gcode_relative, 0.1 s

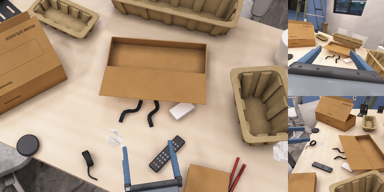R 543 -199 268, 83 52 -21, 53 -85 0, 122. Camera 231 -352 1287, 41 20 -89, 41 -91 -2

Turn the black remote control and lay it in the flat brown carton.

G91 G1 X5.1 Y-1.8 Z-8.7 A-1.3 B3.0 C-3.1 S106.9
